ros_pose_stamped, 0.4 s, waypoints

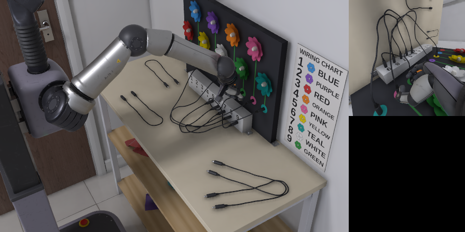R 639 -230 149, 57 -31 -76, 1 93 -37, 13, tips 15 21 91, 15 57 92, 6 36 63, -8 34 55. Base. Camera -105 -1169 1013, 36 70 -62, 86 -50 -6
pose: {position: {x: 0.6392, y: -0.2300, z: 0.1493}, orientation: {x: -0.053, y: 0.937, z: -0.183, w: 0.293}}
gripper: {position: 0.0132}
thumb: {thumb_x: 0.0147, thumb_y: 0.0210, thumb_z: 0.0908}
index: {index_x: 0.0146, index_y: 0.0573, index_z: 0.0915}
middle: {middle_x: 0.0056, middle_y: 0.0363, middle_z: 0.0625}
ring: {ring_x: -0.0083, ring_y: 0.0341, ring_z: 0.0553}
base: {forward: 0.0000, left: 0.0000, turn_left: 0.000}

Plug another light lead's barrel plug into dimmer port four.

pose: {position: {x: 0.5036, y: -0.2374, z: 0.1814}, orientation: {x: -0.054, y: 0.938, z: -0.183, w: 0.291}}
gripper: {position: 0.0136}
thumb: {thumb_x: 0.0148, thumb_y: 0.0209, thumb_z: 0.0907}
index: {index_x: 0.0146, index_y: 0.0578, index_z: 0.0916}
middle: {middle_x: 0.0057, middle_y: 0.0363, middle_z: 0.0618}
ring: {ring_x: -0.0082, ring_y: 0.0341, ring_z: 0.0554}
